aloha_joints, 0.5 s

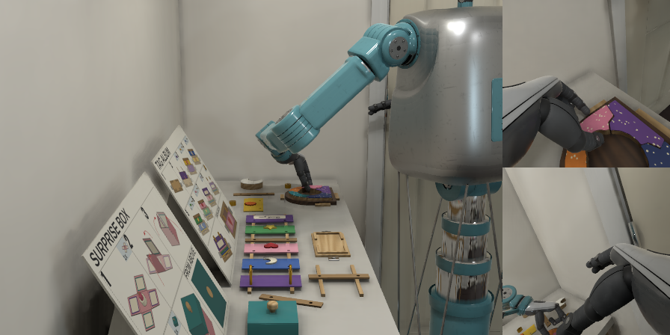R joints -12 12 -31 135 26 -35 44, 332 40 228, 11 93 -35, 97 -3 24, 96, tips 15 -12 123, 21 106 124, 4 106 125. L joints 11 50 -24 93 89 -54 -27, 392 263 27, -24 -34 -91, -80 60 -1, 22, tips 15 -21 125, 15 -73 125, 6 -43 72. Torso joints 361. Base. Camera -1290 1220 552, 88 -40 -24, -42 -91 -2
[0.201, 0.880, -0.420, 1.627, 1.550, -0.947, -0.476, 0.23, 0.015, -0.021, 0.125, 0.015, -0.073, 0.125, 0.006, -0.043, 0.072, -0.203, 0.205, -0.534, 2.352, 0.456, -0.610, 0.761, 1.00, 0.015, -0.012, 0.123, 0.021, 0.106, 0.124, 0.004, 0.106, 0.125, 0.361, 0.000, 0.000, 0.000]

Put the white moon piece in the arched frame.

[0.139, 1.001, -0.326, 1.795, 1.490, -0.865, -0.156, 0.33, 0.015, -0.013, 0.125, 0.015, -0.081, 0.125, 0.006, -0.044, 0.074, -0.203, 0.205, -0.534, 2.352, 0.456, -0.610, 0.761, 1.00, 0.015, -0.012, 0.123, 0.021, 0.106, 0.124, 0.004, 0.106, 0.125, 0.361, 0.000, 0.000, 0.000]
